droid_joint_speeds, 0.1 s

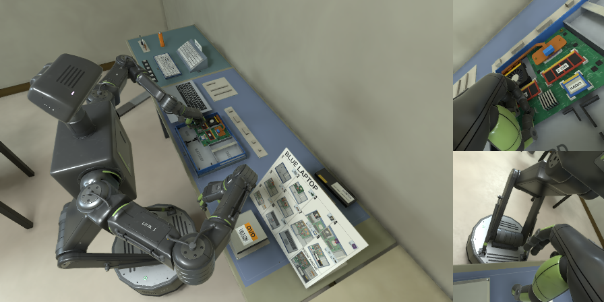R joints 98 51 -107 102 128 -90 -110, 349 -223 897, 0 0 -100, -91 41 0, 56, tips 15 11 124, 24 82 126, 6 83 125, -10 40 66, -22 39 60. L joints 75 74 -99 133 -148 66 -97, 397 277 826, 2 -1 -100, -99 -14 -2, 0, tips 16 -36 103, 19 -57 104, 6 -43 72, -10 -40 64, -21 -39 58. Torso joints 368. Base. Camera 275 -644 1737, 18 61 -77, 95 -31 -2

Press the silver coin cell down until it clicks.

[0.00, 0.00, 0.00, 0.00, 0.00, 0.00, 0.00, 0.41, 0.000, 0.000, 0.000, 0.000, 0.000, 0.000, 0.000, 0.000, 0.000, 0.000, 0.000, 0.000, 0.000, 0.000, 0.000, 0.03, 0.00, 0.02, -0.01, 0.06, 0.01, -0.04, 1.00, 0.000, 0.000, 0.000, 0.000, 0.000, 0.000, 0.001, -0.001, -0.022, 0.000, 0.000, -0.017, 0.000, -0.010, -0.017, -0.001, 0.000, 0.000, 0.00]
